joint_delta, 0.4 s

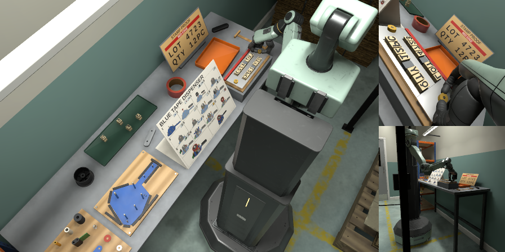R joints -24 34 72 38 -102 -78, 562 349 936, -1 0 -100, -37 93 0, 6, tips 21 38 128, 24 72 130, 8 52 84, -13 48 75. Torso joints 707. Base. Camera -636 -61 2296, 40 30 -87, 56 -83 -2

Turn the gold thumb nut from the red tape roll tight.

R490400668412623799494t504517491i503483491m500500493r500501495 B500500500
